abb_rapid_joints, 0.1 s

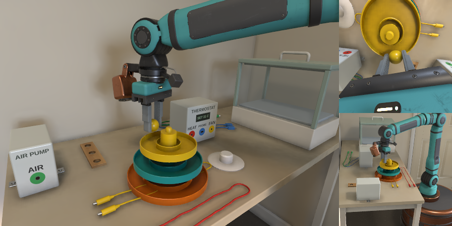R joints -27 -2 104 0 78 4, 570 260 145, 0 0 -100, -39 92 0, 34. Camera 107 513 349, 79 -53 -31, -55 -84 3
MoveAbsJ [-27.1,-2.2,103.7,-0.1,78.3,4.5], vmax, fine, tool0;
g_MoveTo 34.3;

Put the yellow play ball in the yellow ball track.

MoveAbsJ [-27.1,-1.9,105.7,0.0,75.8,4.4], vmax, fine, tool0;
g_MoveTo 29.4;
